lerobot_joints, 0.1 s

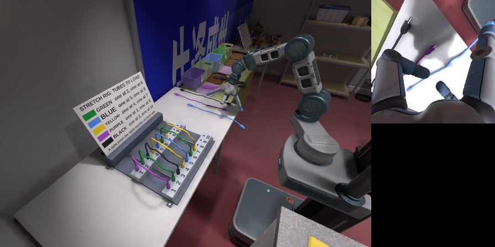R joints 66 -55 28 102 -6 41 -97, 564 -211 875, 18 4 -98, 0 100 4, 24, tips 0 -22 125, 122 0 140, 0 21 124, -122 0 140. Torso joints 559. Base. Camera 326 731 1515, 37 -66 -66, -87 -49 1
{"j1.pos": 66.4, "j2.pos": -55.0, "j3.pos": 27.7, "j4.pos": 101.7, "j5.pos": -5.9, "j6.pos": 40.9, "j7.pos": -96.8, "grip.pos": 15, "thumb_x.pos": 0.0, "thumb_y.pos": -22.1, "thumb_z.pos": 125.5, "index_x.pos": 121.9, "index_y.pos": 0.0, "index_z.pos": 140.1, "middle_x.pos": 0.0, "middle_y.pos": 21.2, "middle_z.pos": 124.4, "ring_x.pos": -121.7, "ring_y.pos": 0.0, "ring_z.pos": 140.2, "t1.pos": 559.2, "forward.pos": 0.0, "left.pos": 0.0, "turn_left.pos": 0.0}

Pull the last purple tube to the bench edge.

{"j1.pos": 66.7, "j2.pos": -53.8, "j3.pos": 29.6, "j4.pos": 101.0, "j5.pos": -3.3, "j6.pos": 40.1, "j7.pos": -99.9, "grip.pos": 13, "thumb_x.pos": 0.0, "thumb_y.pos": -19.1, "thumb_z.pos": 124.5, "index_x.pos": 118.9, "index_y.pos": 0.0, "index_z.pos": 142.1, "middle_x.pos": 0.0, "middle_y.pos": 18.2, "middle_z.pos": 123.4, "ring_x.pos": -118.7, "ring_y.pos": 0.0, "ring_z.pos": 143.2, "t1.pos": 559.2, "forward.pos": 0.1, "left.pos": 0.0, "turn_left.pos": 0.0}
